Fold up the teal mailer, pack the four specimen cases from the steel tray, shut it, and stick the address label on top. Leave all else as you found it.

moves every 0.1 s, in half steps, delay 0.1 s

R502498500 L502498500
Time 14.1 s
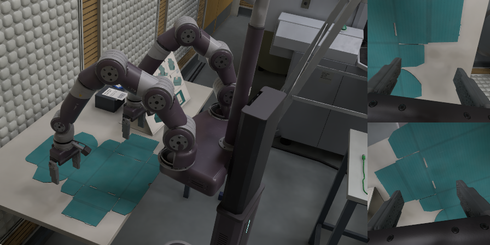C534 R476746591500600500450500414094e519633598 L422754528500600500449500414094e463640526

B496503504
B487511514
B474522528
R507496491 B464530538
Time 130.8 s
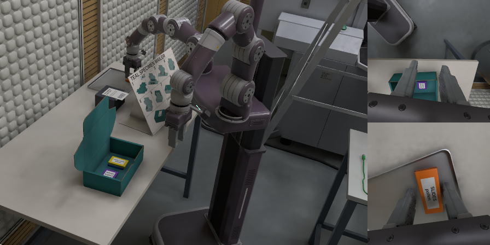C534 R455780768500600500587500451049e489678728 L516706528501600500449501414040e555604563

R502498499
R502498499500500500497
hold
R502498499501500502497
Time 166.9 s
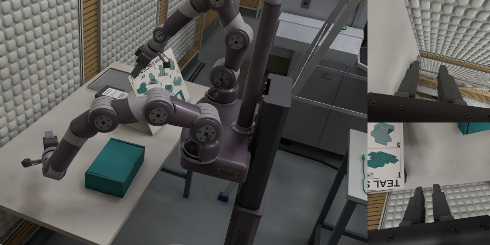C534 R470701632455588512474500403018e545602610 L400736558467517593494402516034e460670507

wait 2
B500500498
B501499490
B501497478
B502495465
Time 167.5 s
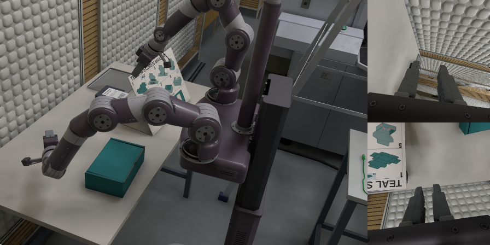C534 R471701634455588513472500404018e546602610 L400736561469517593494401516034e460670508

B502493453
B503492442
B504491434
L504498501 B504490427
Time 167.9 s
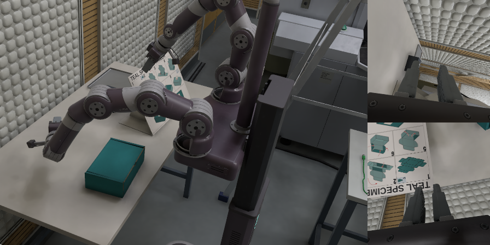C534 R483701649457588519459500409018e553602615 L403736588482517597497402517034e454670524

B504489423
B504488420
B504488420
B503489422
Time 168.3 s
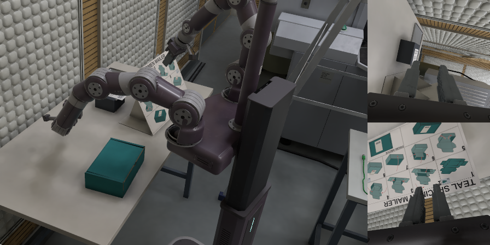C534 R506701670463588528440500420018e566602620 L414736628505517598501402517034e450670554

B503490426
B503491432
B503492440
B503493450
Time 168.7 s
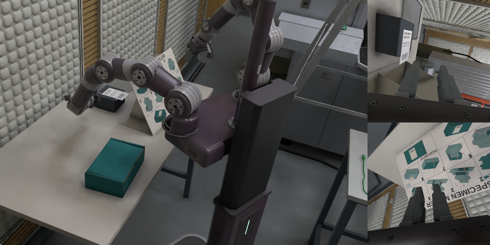C534 R531701684469588535424500434018e579602623 L432736662525517595504402517034e452670582

B503494461
B502496474
B501498487
hold
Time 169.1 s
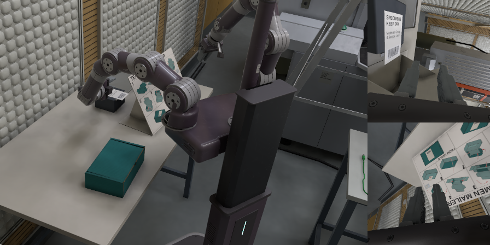C534 R544701689473588538418500443018e587602623 L444736677534518592506402517034e456670598

hold
hold
hold
hold
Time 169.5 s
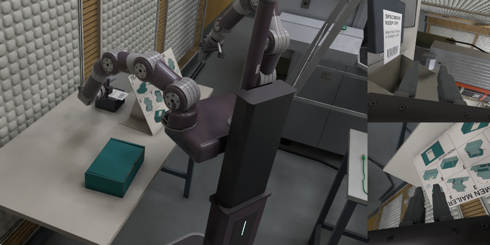C534 R544701688473588538418500443018e587602623 L443736677534517592506402516034e456670599

hold
hold
hold
Re504512494 L513532496
L528568495500502500500
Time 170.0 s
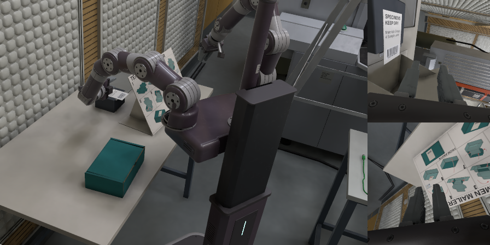C534 R544701689473588538418500443018e587602623 L443736677534517592506402516034e456670599

L534586493
L532582496
L532578502
L529568511
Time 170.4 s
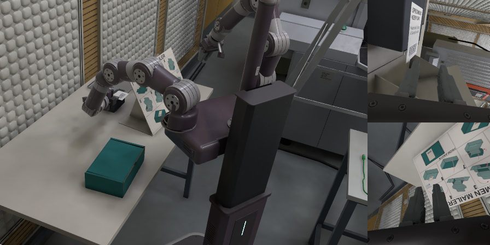C534 R544701689473588538418500443018e588604622 L449752676535517592506401516034e457683600

L521542525
L513518534
L508502537
L506498536
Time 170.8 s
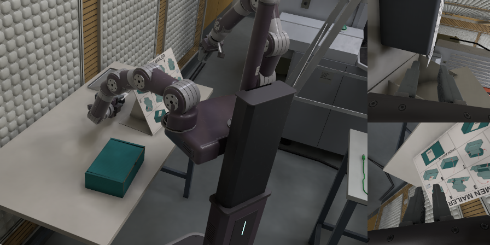C534 R544701689473588538418500443018e588604622 L454762681536517592506401516034e461694603

L505498522
L501498508
hold
L501498497500500500466
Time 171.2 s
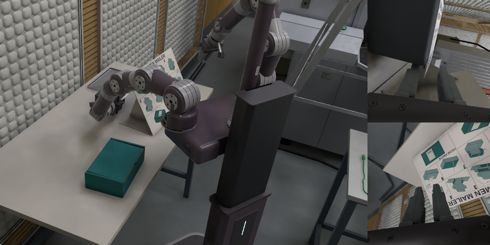C534 R544701689473588538418500443018e588604622 L454762686535517592506402516034e463696605

hold
hold
hold
hold
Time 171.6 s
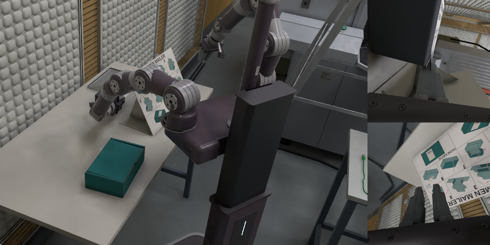C534 R544701689473588538418500443018e588604622 L454762686535518592506402517000e463696605

hold
hold
hold
L502482499
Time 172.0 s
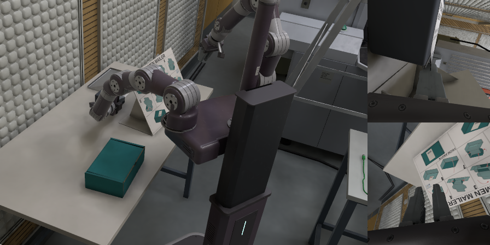C534 R544701689473588538418500443018e588604622 L454762686535517592506402516000e463696605

L501464497
L498436494
L492414490
L487402487
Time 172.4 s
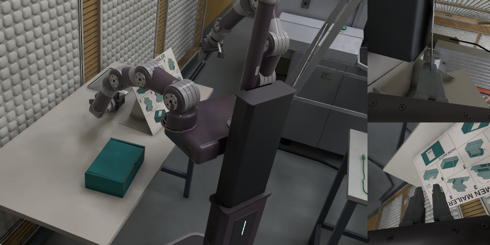C534 R544701689473588538418500443018e588604622 L454756686535518592506402517000e462688605

L487408485
L490440489
L496474495
hold
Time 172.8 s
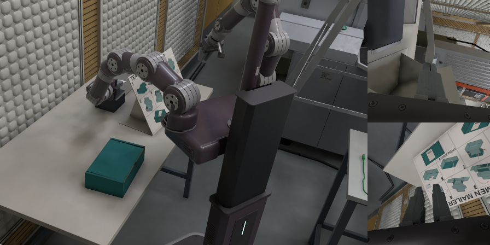C534 R544701689473588538418500443018e588604622 L451739683535518592506402517000e460672603

hold
hold
hold
B499500503
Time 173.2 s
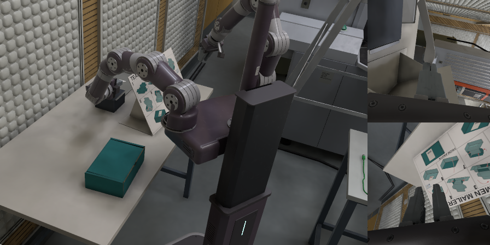C534 R544701689473588538418500443018e588604622 L451738683535517592506402516000e460672603

B495502511
B490504523
B484506536
B479507547
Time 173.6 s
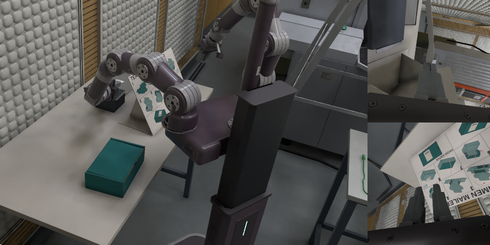C534 R540701687472588537420500440018e587604621 L448739678532518593505402517000e460671598

B474508557
B470509566
B467510573
B465511578
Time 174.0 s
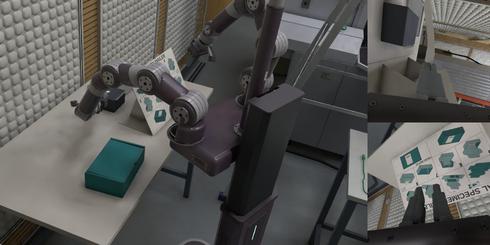C534 R526701670466588533430500428018e582604613 L436738647517517597503402517000e460671571

B464511581
B463511581
B464511579
L504498502 B466511576
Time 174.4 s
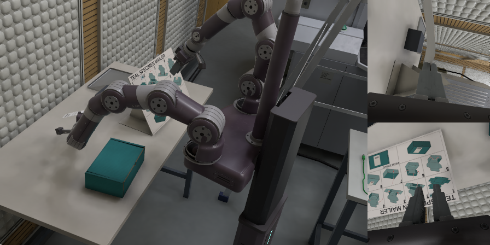C534 R509701644460588524449500414018e577604601 L427738601495517598499402517000e468671532

B469510570
B472509563
B476507554
B481506543
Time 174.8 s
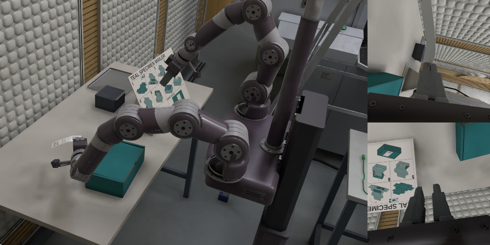C534 R501701620456588517465500406018e575604590 L428738563477517596496401517000e482672499

B486505531
B492503519
hold
hold
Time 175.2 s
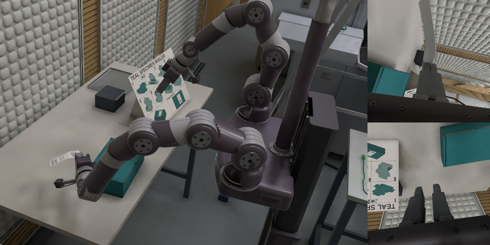C534 R498701604454588511477500403018e575604584 L432738539465517592494401516000e492672485

hold
hold
hold
hold
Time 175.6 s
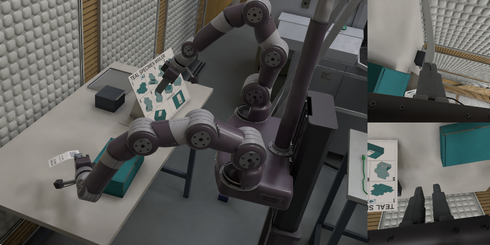C534 R497701605455588511477500403018e575604584 L432739539465518592493402516000e492672485

hold
hold
R467532497498500495500e440510513 L538504527501518494500
R433566493496502489500 L575510554502534486500
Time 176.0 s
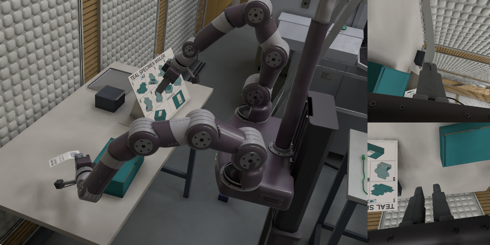C534 R498701604454588511477500403018e575604584 L432738539465517592494402516000e492672485

R416584492497502486500 L592514566502542481500
R415586490497502486500 L593516566500544480500
R418584489497502488500 L597512563502546481500
R420582488496502489500 L599510562502546481500
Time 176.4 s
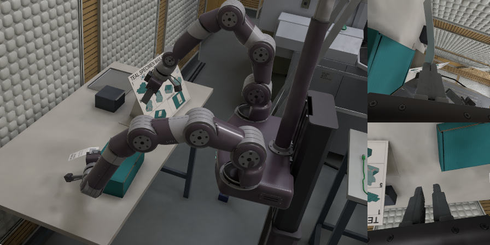C534 R482716603463593510476500403018e551612588 L448741551493519598487403518000e492673491

R420582489497502488500 L600510561502546481500
R421584492497502488500 L591510557501542483500
R424590495497502488500 L559508536500528489500
R433588499496502489500
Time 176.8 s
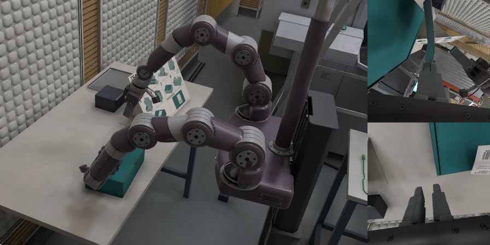C534 R465734601473596508474501403018e531630589 L468744563525518595481405523000e492677500

R459556500
R487520499498500499500
hold
hold
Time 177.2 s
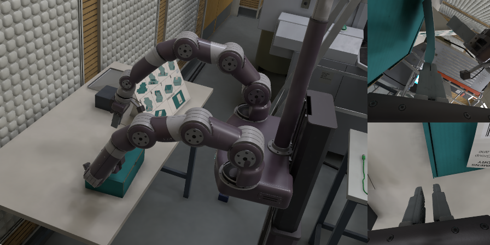C534 R455746601479598506474500404018e521644590 L470744565530517594480405524000e492678501

L504512500
R497502492 L504524502
R486506452 L504520502
R474512408
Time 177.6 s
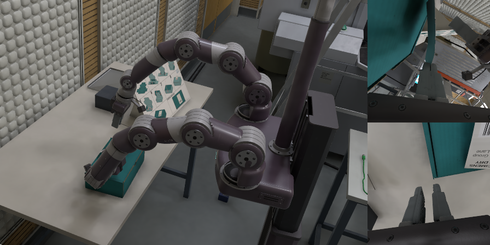C534 R456746600479598506474500404018e521644590 L471747565530517594480405524000e492681502

R471516385
R472524388
R480540420
R490552458
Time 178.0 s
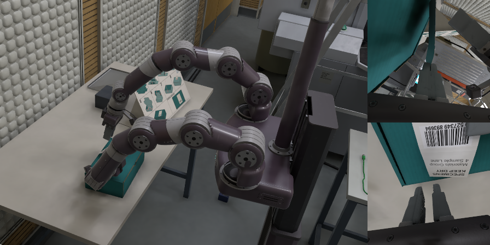C534 R451749582479598506474500404018e517650578 L471748565530517594480405524000e492681502

R497548486499498502500 L502498501
R501536498
R502518501
hold
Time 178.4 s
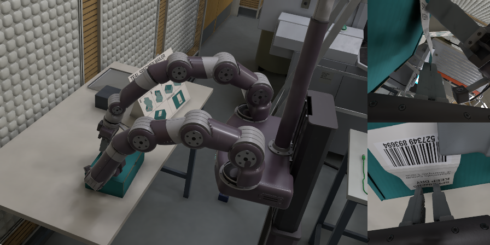C534 R448760574478597506474500403018e515659575 L470748564530517594480405524000e492681501

hold
hold
R504506502 L504496502502500501514
R504510502 L506492502
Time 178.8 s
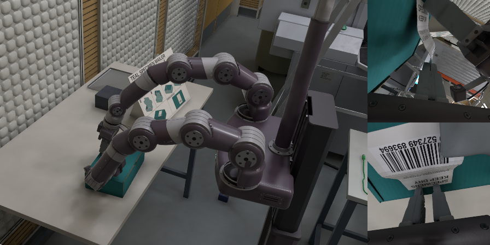C534 R448760574478597506474500403018e515659575 L470748564530517594480405524000e492681501

R504514502 L506490501
R504510502 L509490499500496504500
L527490498504470526500
R504512502 L551488498507442549500
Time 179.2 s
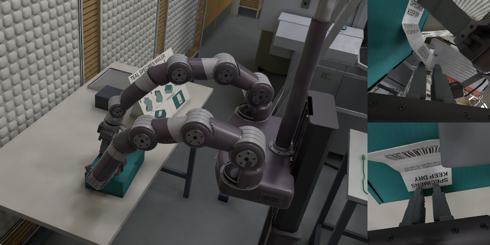C534 R448761574478597506474500403018e514660575 L472746564528517594481405523014e492679501

L564494499502420540500
R504512502 L564506499497406518500
L550528500497404503500
L533556499496410500500
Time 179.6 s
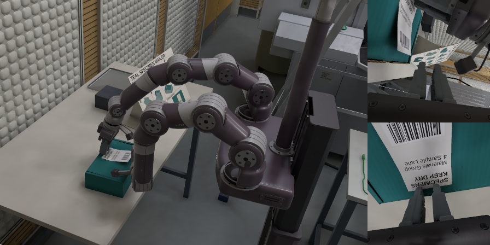C534 R448761574478597506474500403018e514661575 L483745564473516595495401515014e501667507

L522574501497422501500
L513576501501450503500
L504570502
L490556502
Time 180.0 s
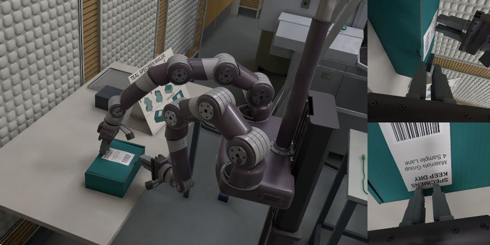C534 R448761574478597506474500403018e514661575 L488759564429518568488402513014e519681533

L485540504
L484520506
L489508504
L495500502
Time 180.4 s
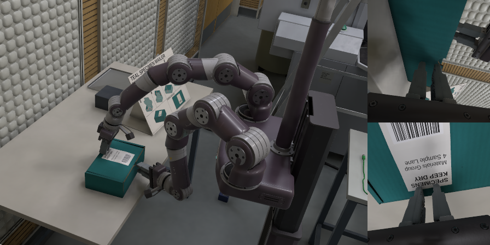C534 R448761574478597506474500403018e514661575 L485768565428517567488401512014e519690532

L497498501
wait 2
R504510502
R506510501
R519510497499500497500
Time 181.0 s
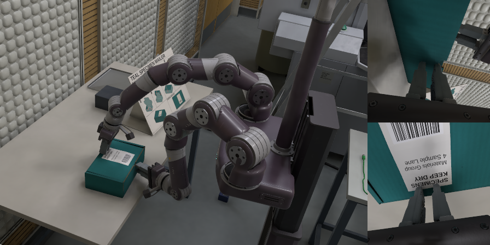C534 R448761574478597506474500403018e514661575 L485768565428517567487402512014e518690532

R534510493500500496500
R546510489
R550512489499500493500 L499498502
R551512487
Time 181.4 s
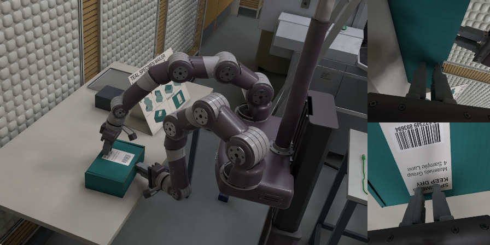C534 R452761573479598506474500403018e516658574 L485768565428517567487402512014e519690532

R551512487499500493500
R549512488499500493500
R549512488498500490500
R549512488
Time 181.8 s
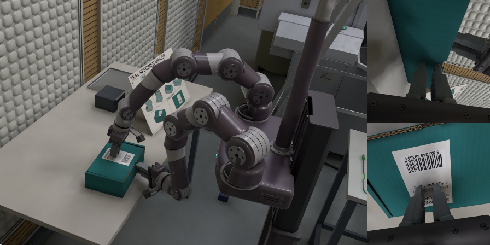C534 R460761571481598505475500403018e518653573 L485768565428517567488402512014e519690532

R549512488499502493500
R551512487499502491500
R549512488499500493500
R535510493
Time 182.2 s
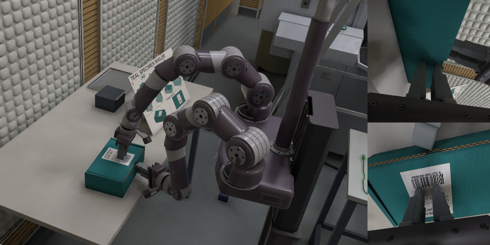C534 R468762569484599504474500403018e520650572 L485768565428517567488402512014e519690532

R522510499
R513510499500500496500
hold
hold
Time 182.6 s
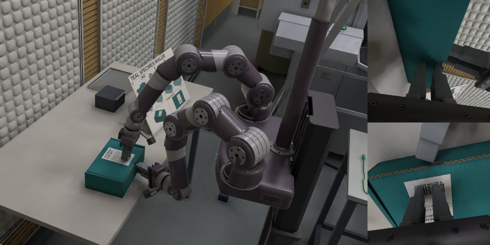C534 R471762568485599504474500403018e521649571 L485768565428517567488402512014e519690532

R520510498
R530510496
R528508495
hold
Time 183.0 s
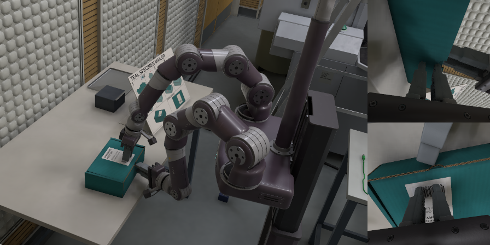C534 R473762567485599504474500403018e521648571 L485768565428517567488401512014e519690532

R512508498
hold
R508500501 L500492496
R508462506 L502458466
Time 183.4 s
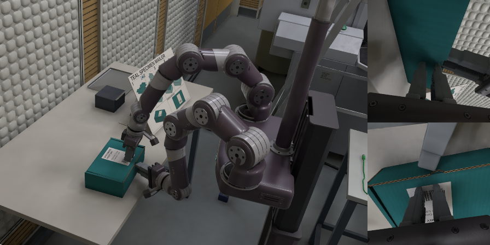C534 R474762567485599504474500403018e522648571 L485768565428517567488401512014e519690532

R510416513500500500540 L503422432
R515396535500500500540 L498402410
R526408561501500498540 L483404403
R533430586501500498536 L470424393
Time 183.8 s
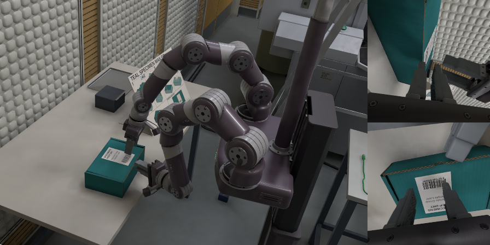C534 R476749570486599504474500403058e527637573 L484755553428518567487402512014e512678522

R534446602 L462446381502500501540
R537458607 L458458375502500501540
R534462602 L461462379500500500540
R526474566e518486529 L478474421499500502540e497472401
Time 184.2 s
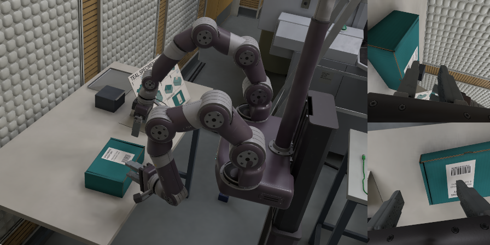C534 R481738587486599503475500403094e535626585 L478743533428518567487402512035e504665491

R514488528 L495488467500500500535
hold
L501500503500500500500
hold
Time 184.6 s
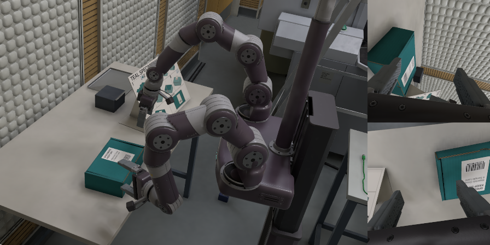C534 R485734598487599504475500403094e537624589 L473739520428518567487402512094e503661478

hold
hold
L503498499
R502498501
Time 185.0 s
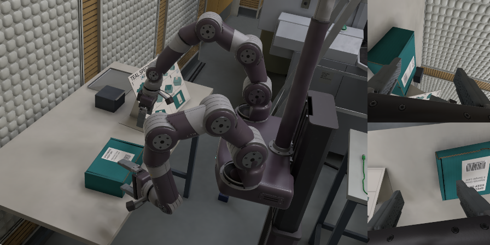C534 R485734598487599504474500403094e537624589 L473739520428518567487402512094e503661478

hold
hold
hold
hold
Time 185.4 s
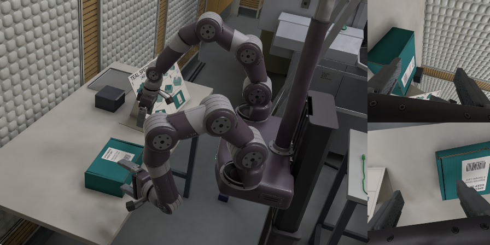C534 R485734598487599504474500403094e537624589 L473739520428518567487402512094e503661478

hold
hold
hold
hold
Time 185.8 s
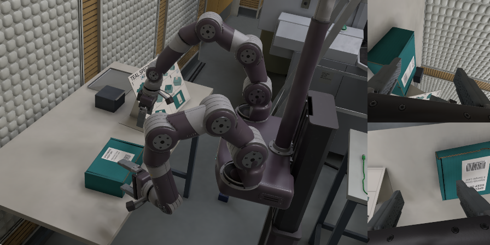C534 R485734598487599504474500403094e537624589 L473739520428518567487402512094e503661478

hold
hold
hold
hold
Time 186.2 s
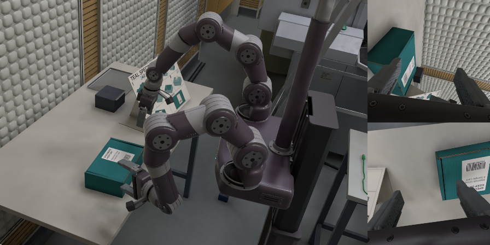C534 R485734598487599504474500403094e537624589 L473739520428518567487402512094e503661478

done
